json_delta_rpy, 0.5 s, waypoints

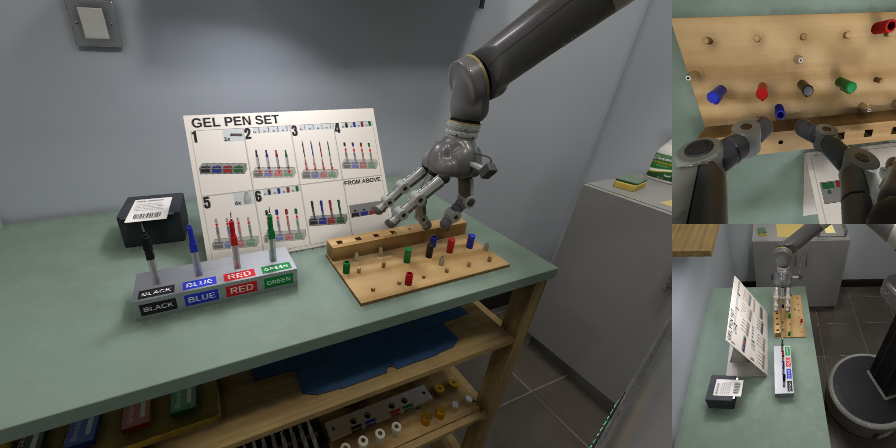R 537 -374 73, 3 10 -99, 35 93 11, 23, tips 0 -24 176, 30 125 157, 0 22 178, -30 125 157. Camera 169 194 389, 69 -56 -46, -62 -79 3

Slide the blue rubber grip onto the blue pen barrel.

{"arm": {"position": {"x": 0.1, "y": 0.3, "z": -37.7}, "rotation": {"roll": -0.2, "pitch": -0.1, "yaw": -0.1}, "thumb": {"thumb_x": 0.0, "thumb_y": -0.2, "thumb_z": 0.2}, "index": {"index_x": 0.0, "index_y": 0.0, "index_z": -0.1}, "middle": {"middle_x": 0.0, "middle_y": 0.1, "middle_z": 0.0}, "ring": {"ring_x": 0.0, "ring_y": 0.6, "ring_z": 0.6}}}
